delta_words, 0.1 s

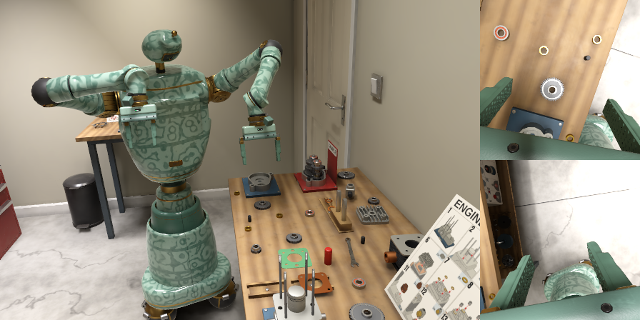R -339 382 1158, 5 96 -28, -99 0 -17, 65. L 47 491 1232, 4 96 -27, -99 0 -17, 110. Base. Camera 691, -2 37 93, 100 6 0

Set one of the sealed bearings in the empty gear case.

R down 1 near 1 L down 1 near 1 B510492508
